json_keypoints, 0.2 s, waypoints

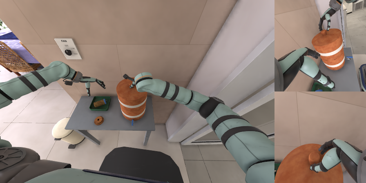R 502 89 352, 19 53 -83, 95 -32 1, 48, tips 13 9 105, 17 71 105, 3 68 106. L 436 310 327, -24 -26 -94, -73 69 0, 81, tips 13 11 103, 18 -89 104, 3 -89 105. Base. Head 7 47. Camera 90 13 758, 65 8 -76, 12 -99 0
{"right": {"points": [479.2, 25.3, 451.4, 469.8, 100.0, 352.1, 533.7, 78.2, 352.6], "thumb": [12.9, 9.4, 104.8], "index": [17.2, 70.7, 105.2], "middle": [3.0, 68.4, 105.6]}, "left": {"points": [464.5, 340.9, 439.6, 398.9, 344.8, 327.3, 472.2, 275.8, 327.2], "thumb": [12.9, 10.9, 103.1], "index": [17.6, -88.6, 104.4], "middle": [3.2, -89.4, 105.2]}, "base": [0.0, 0.0, 0.000], "head": [0.122, 0.821]}

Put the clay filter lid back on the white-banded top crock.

{"right": {"points": [470.5, 3.3, 469.2, 456.4, 80.7, 370.4, 530.9, 55.4, 371.3], "thumb": [12.9, 2.4, 104.8], "index": [17.2, 79.7, 105.2], "middle": [3.0, 76.4, 105.6]}, "left": {"points": [464.3, 340.6, 439.8, 398.8, 344.5, 327.5, 472.0, 275.5, 327.4], "thumb": [12.9, 10.2, 103.4], "index": [17.4, -89.0, 104.4], "middle": [3.3, -89.1, 105.2]}, "base": [0.0, -0.1, 0.000]}
